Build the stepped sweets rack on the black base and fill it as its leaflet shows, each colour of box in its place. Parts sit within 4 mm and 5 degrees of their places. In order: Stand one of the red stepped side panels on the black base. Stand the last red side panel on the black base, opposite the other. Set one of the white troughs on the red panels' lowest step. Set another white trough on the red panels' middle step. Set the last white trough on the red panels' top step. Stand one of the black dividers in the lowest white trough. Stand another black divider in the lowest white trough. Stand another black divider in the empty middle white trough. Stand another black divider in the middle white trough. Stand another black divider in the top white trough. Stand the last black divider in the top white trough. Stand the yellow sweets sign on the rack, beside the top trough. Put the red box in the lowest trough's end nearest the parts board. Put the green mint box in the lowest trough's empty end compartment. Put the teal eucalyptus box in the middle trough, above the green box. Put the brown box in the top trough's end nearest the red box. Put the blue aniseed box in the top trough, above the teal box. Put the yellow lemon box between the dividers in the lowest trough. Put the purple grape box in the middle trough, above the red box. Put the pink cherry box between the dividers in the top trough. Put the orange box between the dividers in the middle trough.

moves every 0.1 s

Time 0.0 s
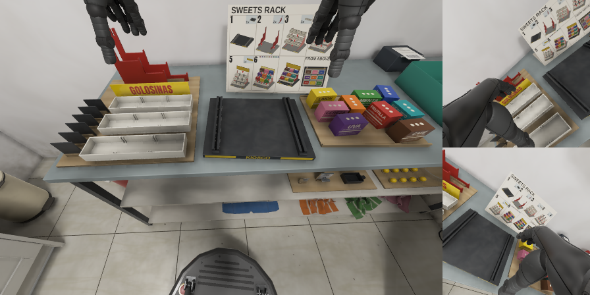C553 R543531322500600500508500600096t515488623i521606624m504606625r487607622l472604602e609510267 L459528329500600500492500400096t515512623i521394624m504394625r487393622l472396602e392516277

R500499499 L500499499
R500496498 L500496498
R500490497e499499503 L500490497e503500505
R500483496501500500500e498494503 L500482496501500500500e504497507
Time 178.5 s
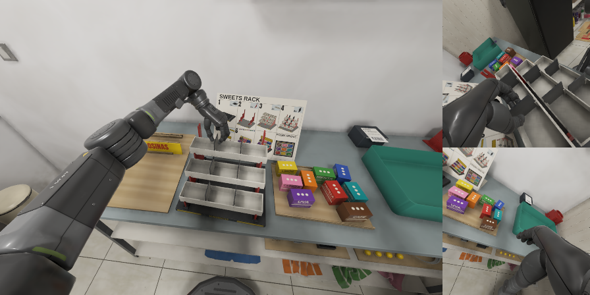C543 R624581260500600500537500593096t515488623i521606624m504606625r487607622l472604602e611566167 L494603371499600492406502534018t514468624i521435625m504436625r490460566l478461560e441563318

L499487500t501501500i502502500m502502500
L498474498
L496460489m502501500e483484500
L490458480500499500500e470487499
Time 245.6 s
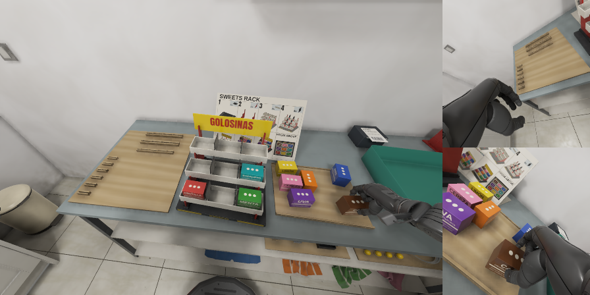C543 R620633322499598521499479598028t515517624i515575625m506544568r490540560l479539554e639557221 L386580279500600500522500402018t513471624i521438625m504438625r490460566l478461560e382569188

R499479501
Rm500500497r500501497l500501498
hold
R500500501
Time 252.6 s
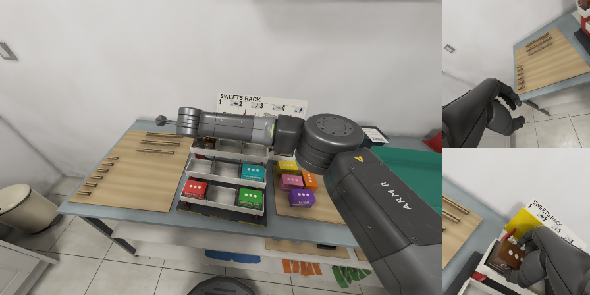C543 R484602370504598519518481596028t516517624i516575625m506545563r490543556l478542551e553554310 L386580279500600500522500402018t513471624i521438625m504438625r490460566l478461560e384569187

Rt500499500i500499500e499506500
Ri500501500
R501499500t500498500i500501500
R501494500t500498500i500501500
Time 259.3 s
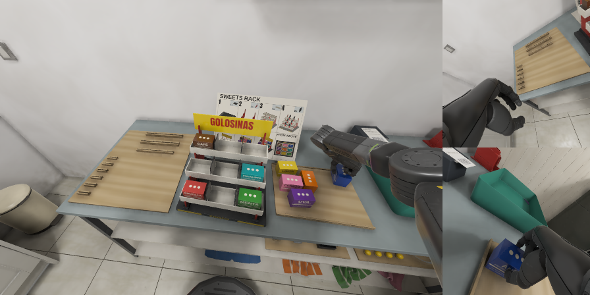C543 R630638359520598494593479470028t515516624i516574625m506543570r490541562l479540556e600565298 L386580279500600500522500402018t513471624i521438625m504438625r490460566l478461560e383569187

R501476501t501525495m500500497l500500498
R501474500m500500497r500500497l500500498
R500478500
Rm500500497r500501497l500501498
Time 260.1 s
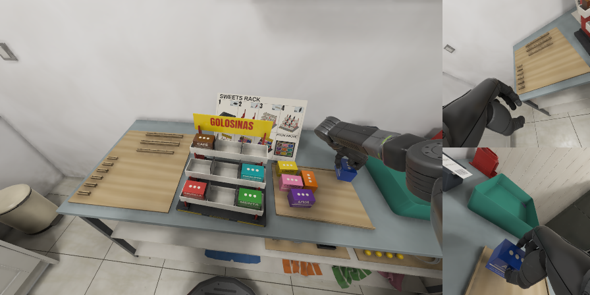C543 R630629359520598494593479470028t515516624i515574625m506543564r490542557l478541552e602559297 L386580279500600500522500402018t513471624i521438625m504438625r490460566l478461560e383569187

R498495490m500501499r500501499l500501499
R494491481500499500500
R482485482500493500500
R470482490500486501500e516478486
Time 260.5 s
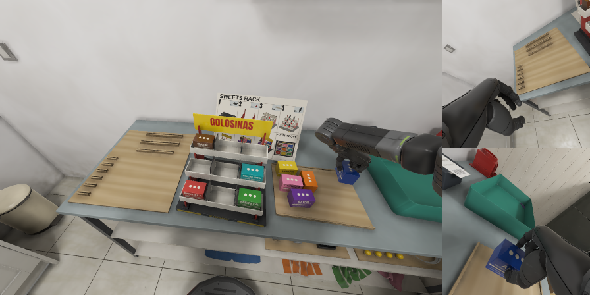C543 R626625354520598495595479476028t515516624i515574625m506544563r490542556l478542551e609554292 L386580279500600500522500402018t513471624i521438625m504438625r490460566l478461560e383569187

R463479497500481501500e510479491
R461479500499480500500e505480494
R461480500499480500500e503481495
R461480501500480500500
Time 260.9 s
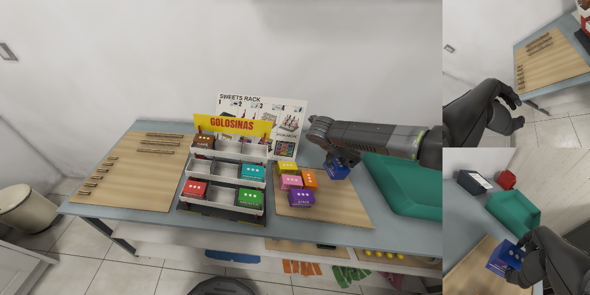C543 R611618353521598501598479502028t515516624i515574625m506544563r490542556l478542551e612546290 L386581279500600500522500402018t513471624i521438625m504438625r490460566l478461560e383569187

R462480501500480501500
R462480501500481501500
R462480500499481501500
R462480500500480500500e497485499
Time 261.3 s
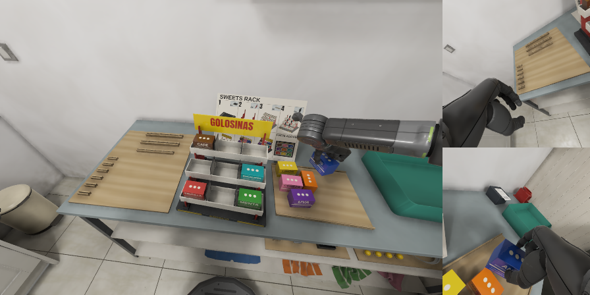C543 R595610353519598506594480528028t515516624i515574625m506544563r490542556l478542551e612541289 L386581279500600500522500402018t513471624i521438625m504438625r490460566l478461560e383569187

R462480500500480500500e496483499
R462479501500480501500
R462479501499480501500
R463480501500480501500
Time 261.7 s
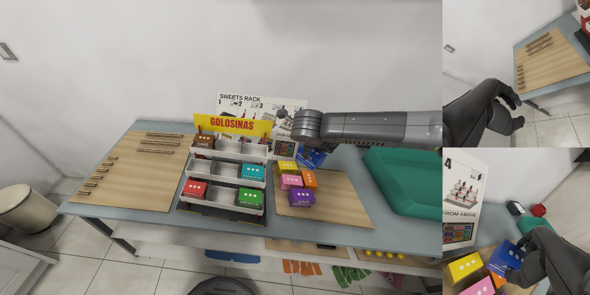C543 R580601353517598511583480553028t515516624i515574625m506544563r490542556l478542551e610535288 L386580279500600500522500402018t513471624i521438625m504438625r490460566l478461560e383569187

R463480501500480500500
R462480501500480501500e493487501
R462480500500480501500e492486501
R462480500500480501500e493486500
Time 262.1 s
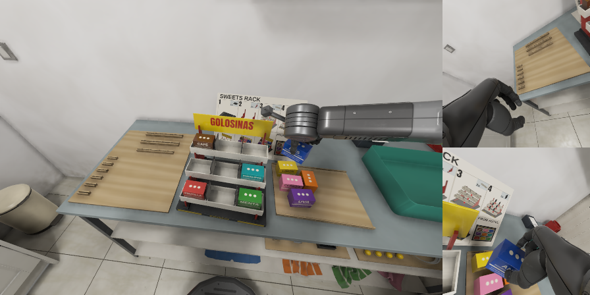C543 R565594353513598515565480573028t515516624i515574625m506544563r490542556l478542551e608530288 L386580279500600500522500402018t513471624i521438625m504438625r490460566l478461560e383569187

R463480500500480500500e493489501
R463479501500480500500e492488501
R463480501500481501500
R463479501500480501500
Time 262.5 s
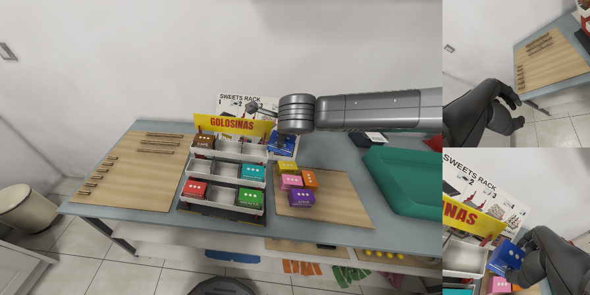C543 R549586353508598518543480588028t515516624i515574625m506544563r490542556l478542551e605526289 L386580279500600500522500402018t513471624i521438625m504438625r490460566l478461560e383569187

R463480501500480501500
R464481502500481501500
R466489507500483501500e488495506
R470498513500486501500e486499509
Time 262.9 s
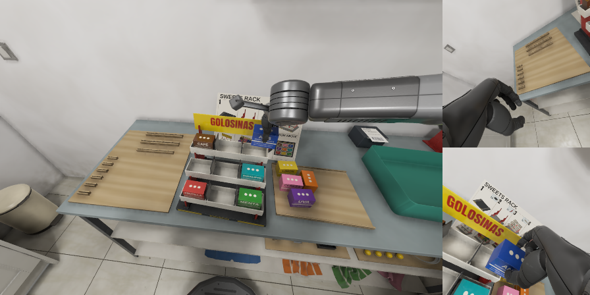C543 R534580354503598519520481596028t515516624i515574625m506544563r490542556l478542551e601523291 L386580279500600500522500402018t513471624i521438625m504438625r490460566l478461560e383569187

R483510517500491500500
R495516516
R502513510
R503505504
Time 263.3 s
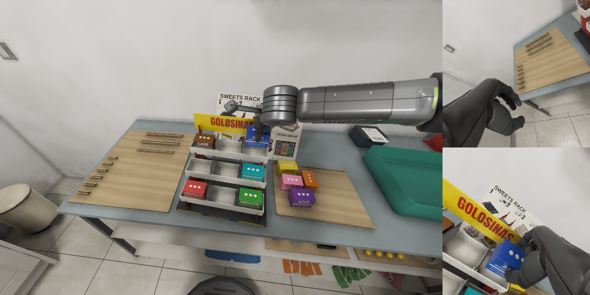C543 R531585359502598519515481597028t515516624i515574625m506544563r490542556l478542551e598526293 L386580279500600500522500402018t513471624i521438625m504438625r490460566l478461560e383569187

hold
hold
hold
R501505502500501501500
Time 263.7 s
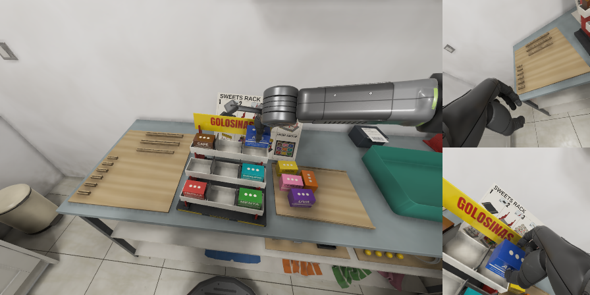C543 R531585359502598519515481597028t515516624i515574625m506544563r490542556l478542551e598526294 L386580279500600500522500402018t513471624i521438625m504438625r490460566l478461560e383569187

R502512504500502501500
R503519504
R502522503
R502524502e498510505
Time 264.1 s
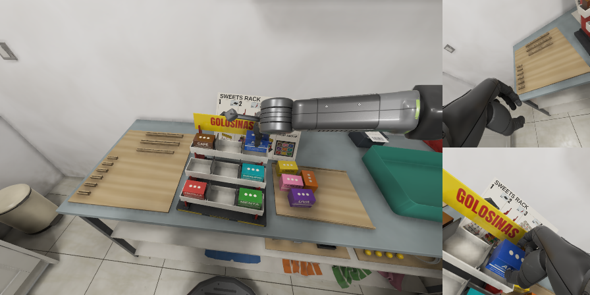C543 R532592360502598519517481597028t515516624i515574625m506544563r490542556l478542551e598530295 L386580279500600500522500402018t513471624i521438625m504438625r490460566l478461560e383569187

R501524502e498510505
R502521501e498508504
R501517501
R501512501
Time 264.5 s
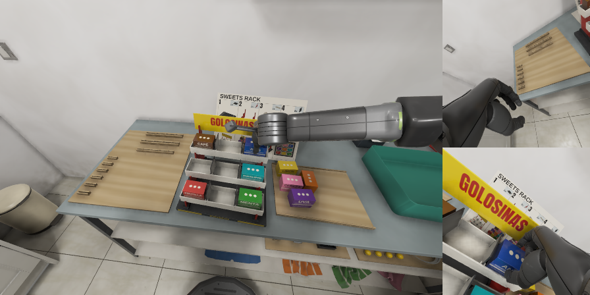C543 R532601360502598519517481597028t515516624i515574625m506544563r490542556l478542551e597533297 L386580279500600500522500402018t513471624i521438625m504438625r490460566l478461560e383569187

R501509501
hold
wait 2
R501500501t502519497i502483497m500501500
R501501501t501507499i501494499m500501500
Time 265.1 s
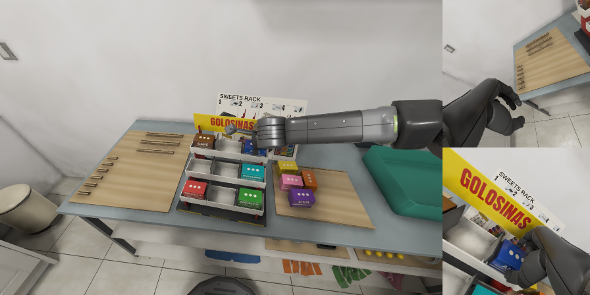C543 R532602361502598519517481597028t515516624i515574625m506545563r490542556l478542551e597535298 L386580279500600500522500402018t513471624i521438625m504438625r490460566l478461560e383569187

R501500500t500499500i500501500m500499500
R501498499i500501500m500499500
R501494499t500498500i500501500
R501489500t500498500i500502500
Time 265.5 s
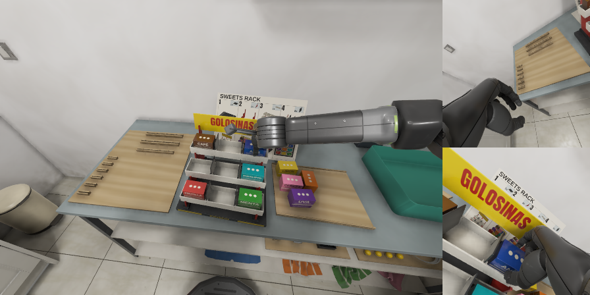C543 R532602360502598519517481597031t515514624i515576625m506544563r490542556l478542551e597535298 L386580279500600500522500402018t513471624i521438625m504438625r490460566l478461560e383569187

R501483499t500496500i500505500m500500502r500499501l500499501
R501479497t500498500i500505500m500500506r500499504
R500476494m500499507l501498505
R499476491i500501500m500499507r500499507l501499503e501485494
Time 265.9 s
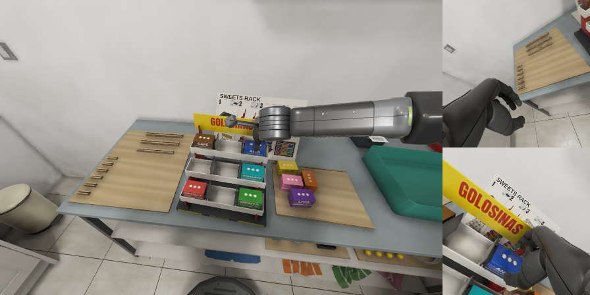C543 R532594359502598519517481597036t515511624i515582625m506544568r490541559l478541553e598531296 L386580279500600500522500402018t513471624i521438625m504438625r490460566l478461560e383569187

R498479484t500501500m500500505l501499506e502484493
R499484478m500501504r500499505e504487492
R509494476l500499504e515494488
R522503480500498500500m500500501e525501483
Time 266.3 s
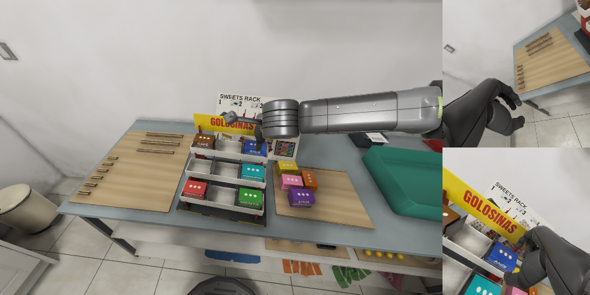C543 R532588351502598520517480597036t515512624i515582625m506544574r490540566l479539559e601526293 L386580279500600500522500402018t513471624i521438625m504438625r490460566l478461560e383569187

R538515494500497500500e533512480
R546525508500496500500e535519479
R551533516500496500500e533525479
R550533518500495499500e529523479
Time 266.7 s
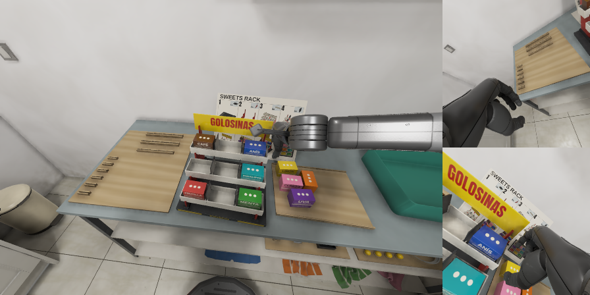C543 R548596352501598520512480597035t515512624i515582625m506543574r490540566l478539560e613533285 L386580279500600500522500402018t513471624i521438625m504438625r490460566l478461560e383569187

R549533517500495499500e527522478
R547532517501496500500e521520481
R542535517501497500500
R536538518501497500500
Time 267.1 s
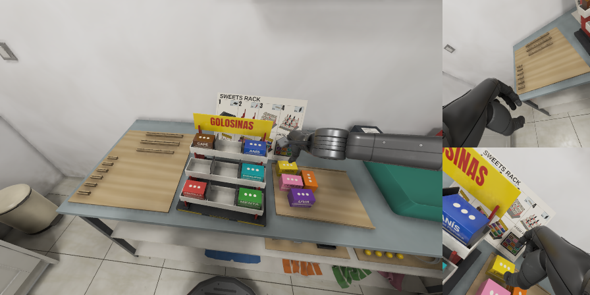C543 R566609359500598521506479598035t515512624i515582625m506543574r490540566l479539560e622541278 L386580279500600500522500402018t513471624i521438625m504438625r490460566l478461560e383569187

R526540518
R518540518500499500500
R510535516
R505528512e494514509
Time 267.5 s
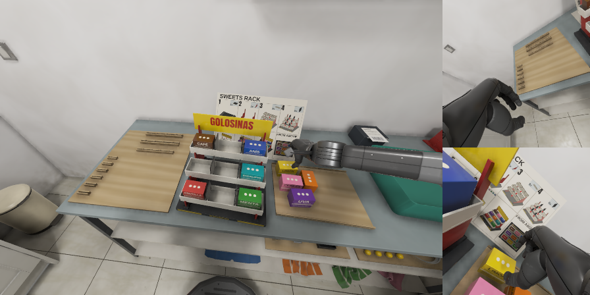C543 R574625366500598520504480598035t515512624i515582625m506543574r490540566l478539560e622550279 L386580279500600500522500402018t513471624i521438625m504438625r490460566l478461560e383569187

R501516507e494507508
R501506503
hold
hold
